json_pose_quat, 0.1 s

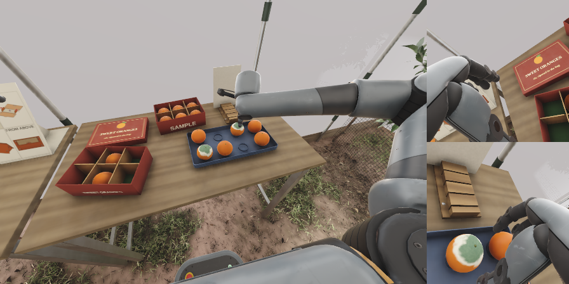R 601 -249 117, 0 1 -100, 78 -63 -1, 44, tips 17 5 124, 27 88 125, 6 43 74, -13 40 66. L 460 411 339, 1 0 -100, -98 -17 -1, 96, tips 17 13 122, 29 -106 123, 6 -107 125, -18 -107 121. Base. Head -12 47. Camera 129 -16 506, 67 -14 -73, -20 -98 0
{"right": {"position": [0.601, -0.249, 0.117], "rotation": [0.004, -0.903, -0.430, 0.000], "gripper": 0.044, "thumb": [0.017, 0.005, 0.124], "index": [0.027, 0.088, 0.125], "middle": [0.006, 0.043, 0.074], "ring": [-0.013, 0.040, 0.066]}, "left": {"position": [0.460, 0.411, 0.339], "rotation": [0.001, -0.766, 0.643, -0.005], "gripper": 0.096, "thumb": [0.017, 0.013, 0.122], "index": [0.029, -0.106, 0.123], "middle": [0.006, -0.107, 0.125], "ring": [-0.018, -0.107, 0.121]}, "base": [0.000, 0.000, 0.000], "head": [-0.202, 0.816]}

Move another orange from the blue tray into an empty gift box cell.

{"right": {"position": [0.613, -0.297, 0.114], "rotation": [0.001, -0.923, -0.385, -0.003], "thumb": [0.017, 0.006, 0.124], "index": [0.027, 0.087, 0.125], "middle": [0.006, 0.043, 0.075]}, "left": {"rotation": [0.001, -0.765, 0.643, -0.004]}}
